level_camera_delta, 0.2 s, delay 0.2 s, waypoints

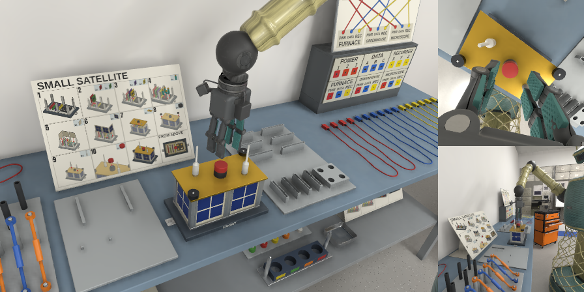R 58 500 722, -1 100 1, 69 0 72, 46. Camera 1518, 5 57 82, 100 -9 0

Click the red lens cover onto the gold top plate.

R568449498500500499540
